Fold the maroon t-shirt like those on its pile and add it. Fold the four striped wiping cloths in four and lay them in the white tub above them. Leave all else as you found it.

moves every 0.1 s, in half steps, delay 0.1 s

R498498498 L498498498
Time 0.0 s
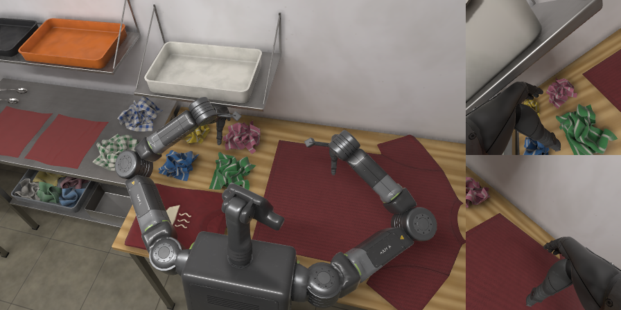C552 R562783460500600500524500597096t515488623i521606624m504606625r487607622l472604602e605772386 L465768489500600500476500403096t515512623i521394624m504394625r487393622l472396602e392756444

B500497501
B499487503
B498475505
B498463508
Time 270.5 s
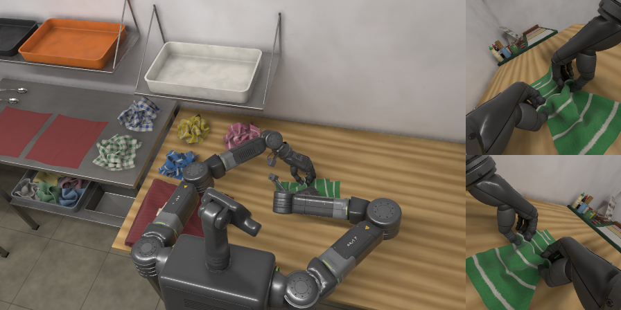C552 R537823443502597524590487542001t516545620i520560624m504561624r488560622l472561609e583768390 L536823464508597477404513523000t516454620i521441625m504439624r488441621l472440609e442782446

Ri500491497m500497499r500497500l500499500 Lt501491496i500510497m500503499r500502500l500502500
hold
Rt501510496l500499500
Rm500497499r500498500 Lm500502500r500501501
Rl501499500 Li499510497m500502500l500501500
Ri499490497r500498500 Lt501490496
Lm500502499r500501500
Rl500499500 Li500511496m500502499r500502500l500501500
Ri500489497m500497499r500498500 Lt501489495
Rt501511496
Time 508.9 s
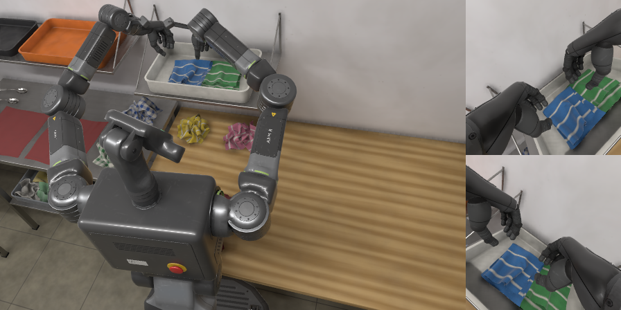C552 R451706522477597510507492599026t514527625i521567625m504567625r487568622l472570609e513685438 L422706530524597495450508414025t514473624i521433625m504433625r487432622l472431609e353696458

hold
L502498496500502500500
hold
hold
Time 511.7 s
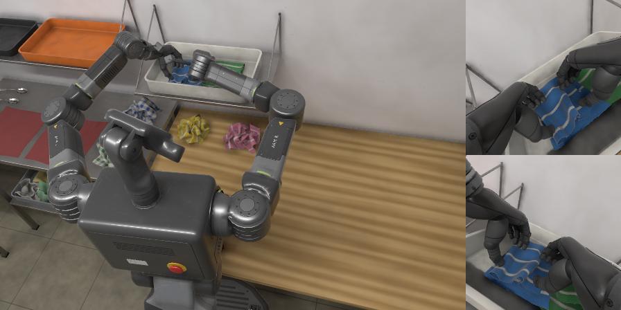C552 R444730525470591530516474595036t515521625i521573625m504573625r487573622l472575609e518700438 L425730531525597495459506409052t515487624i521420625m504420625r487420622l472417609e350708457

R502504498 L502504498
R504502498 L502502496
R506502496
R508502496
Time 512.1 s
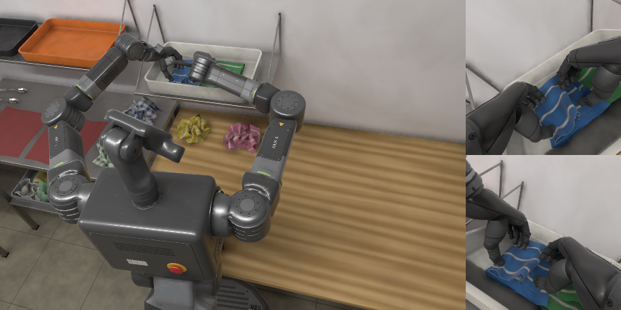C552 R445730525470591530516474595036t516522625i521573625m504573625r487573622l472575609e518701438 L425731531524597495459506409052t515487624i521420625m504420625r487420622l472417609e350708457

R512500494
R514500494t498498500 Lt500500501
R516500494
R514498494t497498500
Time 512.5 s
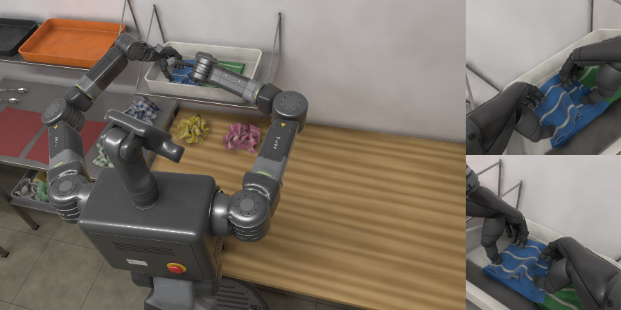C552 R447730524470591530516474595036t517522624i521572625m504573625r487573622l472575609e520701438 L425731531524597495459506409052t515486625i521420625m504420625r487420622l472417609e350708457

R512498494
R512498492t497498500 L502500498
R512498492 Lt500501500
R512498494
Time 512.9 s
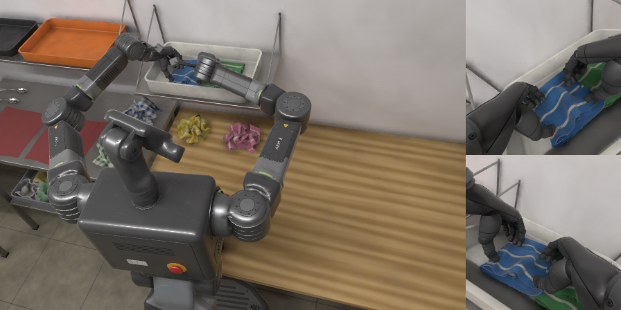C552 R449730523470591530516474595036t515522624i521572625m504573625r487573622l472575609e522701437 L425731531524597495459506409052t516486625i521420625m504420625r487420622l472417609e350708457

R510496494
R510496494t497498500 Lt498501499
R510494494
R510492494 L500498496
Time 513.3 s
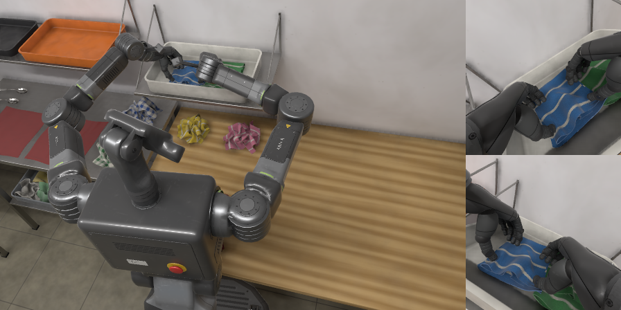C552 R450730523470591530517474595036t515521624i521572625m504573625r487573622l472575609e524701436 L426731531524597495459506409052t516487624i521420625m504420625r487420622l472417609e350708457

R510486494 L500494498t498500500
R508478496 L500488498t498500500
R508470496 L502480498t499498500i500501500m500502500r500501500l501502500
R508464494t501500500 L502470494t500495500i500503500r500506500l501506500
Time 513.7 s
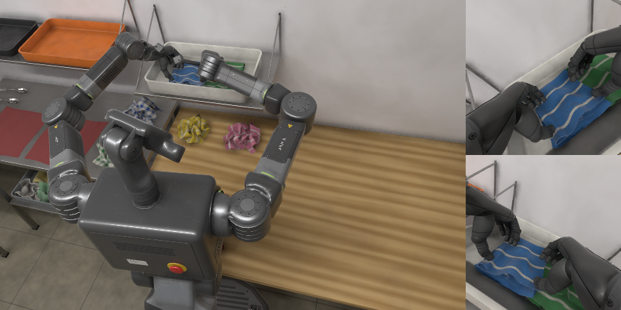C552 R452727522470591530516474595038t513520624i521573625m504573625r487573622l472575609e525699436 L425730531524597495459506409052t514487624i521420625m504420625r487420622l472418609e351707457

R512458490t502501500 L500462494t501489499i499505499m500503499
R514454486e510476492 L500454492t502482498i499509499m500505499r500505500l500505500
R514450484e508470492 L500444490t500501500i500500501m501500500r500501500l500501500
R516446482e510470490 L500434488t500500501i500502500m500502500r500504500l500504500
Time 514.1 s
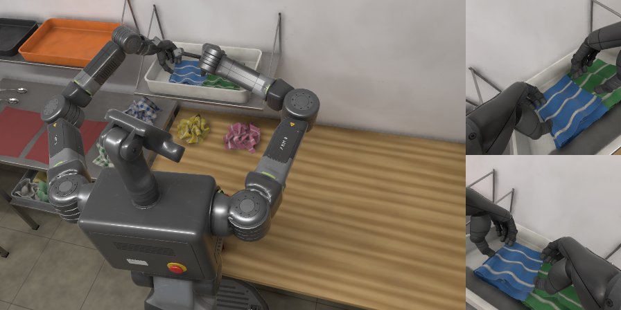C552 R454718521470591530516474595037t515520624i521573625m504573625r487573622l472575609e527695434 L425722530524597495459506409033t516473623i521427625m504424625r487426622l473424609e351704457

R518444482e510472490 L498432488t499508501i500498500r500499500l500499500
R512460486 L500452492
R504482492
hold
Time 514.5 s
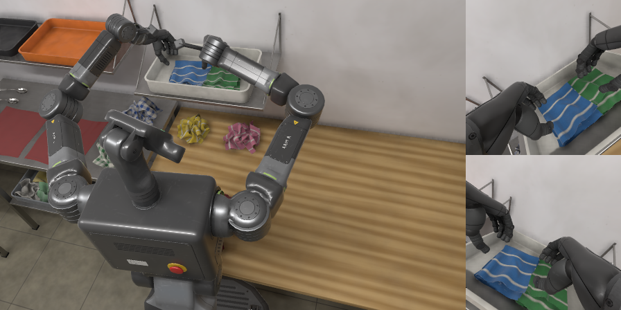C552 R456711518470591530516474595037t515521624i521573625m504573625r487573622l472575609e528691433 L425713529524597495459506409041t515481624i521425625m504425625r487425622l473423610e352699458

hold
hold
hold
R510484484498498502500 L500484486502498502500t500499500i500501500m500501500r500501500
